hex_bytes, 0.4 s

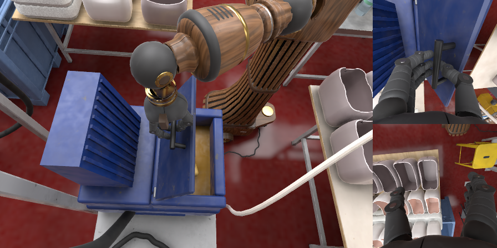R 63 611 1321, 0 100 0, -3 0 -100, 126, tips 0 -75 145, 23 74 147, 0 74 147, -23 74 147. L 4 539 235, 15 99 -4, 99 -15 -3, 6, tips 0 14 145, 23 -11 146, 0 -10 147, -23 -10 147. Camera 1980, 6 91 41, 100 -7 0

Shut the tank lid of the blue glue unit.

7E880C8068008007F90008008008008008008008008008008008008007EC87082A7C08047F3FFF80073A78880086E7DA8008717DB8008637D8
